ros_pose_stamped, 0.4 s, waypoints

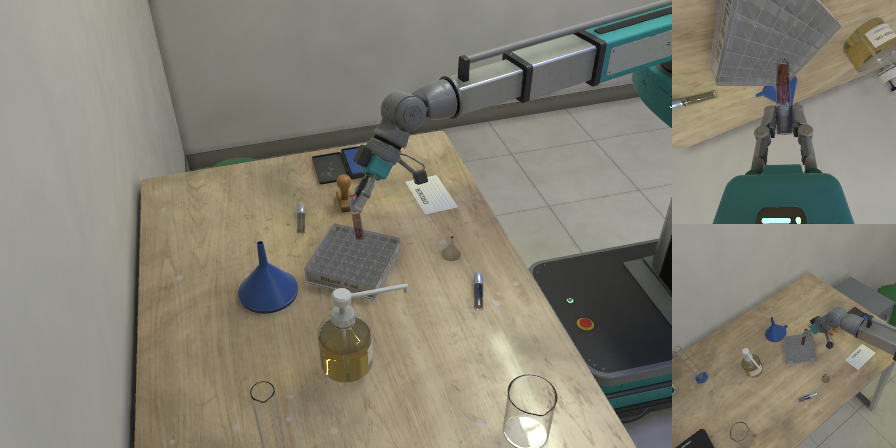R 895 253 130, 57 37 -73, -11 92 38, 16. Camera 1092 1304 958, -11 -77 -63, -98 20 -6
pose: {position: {x: 0.8946, y: 0.2526, z: 0.1298}, orientation: {x: 0.009, y: 0.930, z: 0.202, w: 0.306}}
gripper: {position: 0.0158}

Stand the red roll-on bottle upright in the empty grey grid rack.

pose: {position: {x: 0.9154, y: 0.2674, z: 0.1209}, orientation: {x: -0.097, y: 0.940, z: 0.093, w: 0.315}}
gripper: {position: 0.0000}
